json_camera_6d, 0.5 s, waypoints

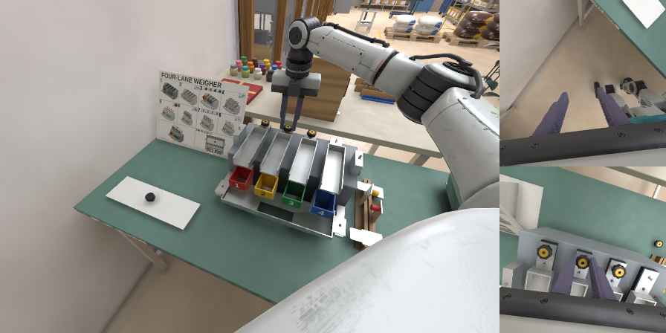R 129 -137 642, 0 69 72, 97 18 -17, 28. L -412 193 185, 0 69 72, 89 -34 32, 61. Base. Head -27 46. Camera 1358, 0 -69 -72
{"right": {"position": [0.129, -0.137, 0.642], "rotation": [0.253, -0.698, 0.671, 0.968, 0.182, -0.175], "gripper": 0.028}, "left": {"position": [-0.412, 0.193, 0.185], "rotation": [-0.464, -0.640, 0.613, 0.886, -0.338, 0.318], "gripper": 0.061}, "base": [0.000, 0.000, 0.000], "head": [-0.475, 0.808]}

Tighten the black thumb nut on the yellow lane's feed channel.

{"right": {"position": [0.128, -0.137, 0.642], "rotation": [0.971, -0.172, 0.168, 0.241, 0.701, -0.671], "gripper": 0.022}, "left": {"position": [-0.412, 0.193, 0.185], "rotation": [-0.463, -0.640, 0.613, 0.886, -0.338, 0.317], "gripper": 0.061}, "base": [0.000, 0.000, 0.000], "head": [-0.474, 0.808]}
